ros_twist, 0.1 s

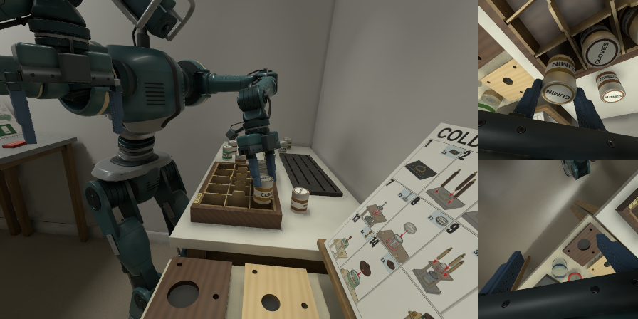R 258 -361 263, -1 0 -100, 26 97 0, 110. L 489 -59 117, 30 -13 -94, 39 92 0, 48. Base. Camera 649 -575 347, -39 86 -32, 90 43 5

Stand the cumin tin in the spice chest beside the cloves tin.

right_twist: {linear: {x: 0.000, y: 0.000, z: 0.000}, angular: {x: 0.00, y: 0.00, z: 0.00}}
right_gripper: {position: 0.110}
left_twist: {linear: {x: -0.010, y: 0.000, z: -0.113}, angular: {x: 0.00, y: 0.00, z: 0.00}}
left_gripper: {position: 0.040}
cmd_vel: {linear: {x: 0.000, y: 0.000}, angular: {z: 0.00}}
